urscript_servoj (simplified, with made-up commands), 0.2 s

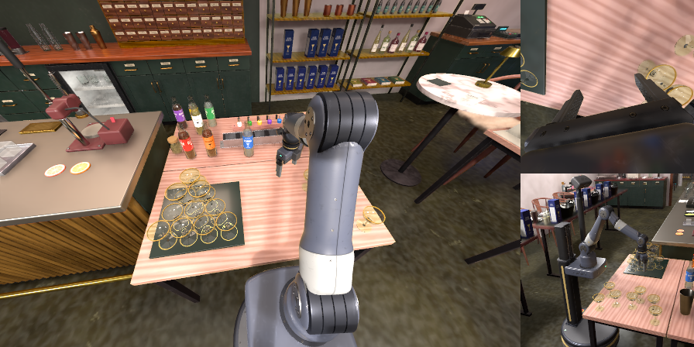R joints 5 39 78 1 63 -43, 550 -40 206, -1 1 -100, 61 -79 -1, 98. Torso joints 545. Base. Head -7 48. Camera 20 144 777, 66 -8 -74, -12 -99 0
servoj([0.0878, 0.6820, 1.3611, 0.0127, 1.1037, -0.7546])
rq_move(28)
set_torso([0.545])
set_base([0.000, 0.000, 0.0000])
set_head([-0.1227, 0.8369])

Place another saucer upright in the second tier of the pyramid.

servoj([0.1796, 0.7412, 1.3106, 0.0056, 1.0869, -0.8094])
